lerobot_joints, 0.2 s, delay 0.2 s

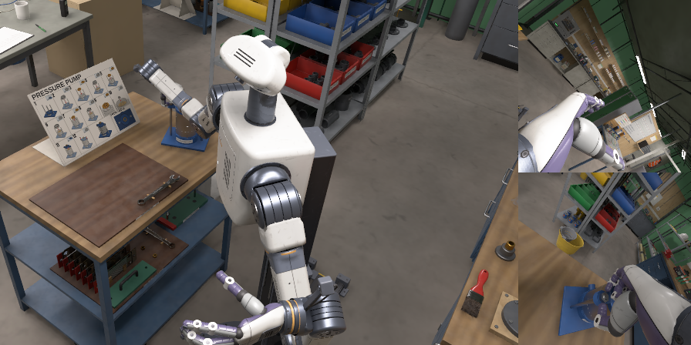R joints -3 43 58 69 -14 -104 75, 137 -799 173, -6 7 -100, -82 -57 1, 13, tips 17 28 107, 17 67 108, 6 44 74, -10 41 65, -22 39 58. L joints -9 28 88 133 98 -75 77, 292 477 592, 74 -65 15, -66 -75 3, 96, tips 15 12 123, 21 -106 124, 4 -106 125, -13 -107 122, -28 -104 102. Torso joints 903. Base. Camera 437 985 1324, -29 -72 -63, -95 29 11
{"right_j1.pos": -3.2, "right_j2.pos": 42.7, "right_j3.pos": 58.1, "right_j4.pos": 69.2, "right_j5.pos": -14.3, "right_j6.pos": -103.7, "right_j7.pos": 75.3, "right_grip.pos": 13, "right_thumb_x.pos": 17.1, "right_thumb_y.pos": 27.5, "right_thumb_z.pos": 106.6, "right_index_x.pos": 17.2, "right_index_y.pos": 67.0, "right_index_z.pos": 108.1, "right_middle_x.pos": 6.3, "right_middle_y.pos": 43.7, "right_middle_z.pos": 73.9, "right_ring_x.pos": -9.6, "right_ring_y.pos": 41.0, "right_ring_z.pos": 65.1, "right_little_x.pos": -21.7, "right_little_y.pos": 39.5, "right_little_z.pos": 58.3, "left_j1.pos": -9.2, "left_j2.pos": 28.4, "left_j3.pos": 88.3, "left_j4.pos": 133.3, "left_j5.pos": 97.7, "left_j6.pos": -75.5, "left_j7.pos": 77.0, "left_grip.pos": 100, "left_thumb_x.pos": 15.0, "left_thumb_y.pos": 12.0, "left_thumb_z.pos": 123.1, "left_index_x.pos": 21.1, "left_index_y.pos": -105.6, "left_index_z.pos": 124.2, "left_middle_x.pos": 4.0, "left_middle_y.pos": -106.2, "left_middle_z.pos": 125.3, "left_ring_x.pos": -12.6, "left_ring_y.pos": -106.9, "left_ring_z.pos": 121.5, "left_little_x.pos": -28.2, "left_little_y.pos": -104.4, "left_little_z.pos": 102.2, "t1.pos": 903.2, "forward.pos": 0.0, "left.pos": 0.0, "turn_left.pos": 0.0}

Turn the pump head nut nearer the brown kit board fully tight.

{"right_j1.pos": -15.6, "right_j2.pos": 37.9, "right_j3.pos": 62.1, "right_j4.pos": 82.1, "right_j5.pos": -2.0, "right_j6.pos": -90.5, "right_j7.pos": 53.9, "right_grip.pos": 14, "right_thumb_x.pos": 17.1, "right_thumb_y.pos": 27.5, "right_thumb_z.pos": 106.6, "right_index_x.pos": 17.5, "right_index_y.pos": 67.5, "right_index_z.pos": 107.2, "right_middle_x.pos": 6.3, "right_middle_y.pos": 43.8, "right_middle_z.pos": 74.1, "right_ring_x.pos": -9.6, "right_ring_y.pos": 39.9, "right_ring_z.pos": 66.3, "right_little_x.pos": -20.8, "right_little_y.pos": 39.4, "right_little_z.pos": 60.1, "left_j1.pos": -9.2, "left_j2.pos": 28.8, "left_j3.pos": 88.2, "left_j4.pos": 133.3, "left_j5.pos": 97.5, "left_j6.pos": -75.4, "left_j7.pos": 77.4, "left_grip.pos": 100, "left_thumb_x.pos": 15.0, "left_thumb_y.pos": 12.0, "left_thumb_z.pos": 123.1, "left_index_x.pos": 21.1, "left_index_y.pos": -105.6, "left_index_z.pos": 124.2, "left_middle_x.pos": 4.0, "left_middle_y.pos": -106.2, "left_middle_z.pos": 125.3, "left_ring_x.pos": -12.6, "left_ring_y.pos": -106.9, "left_ring_z.pos": 121.5, "left_little_x.pos": -28.2, "left_little_y.pos": -104.4, "left_little_z.pos": 102.2, "t1.pos": 901.2, "forward.pos": 0.0, "left.pos": 0.0, "turn_left.pos": 0.0}
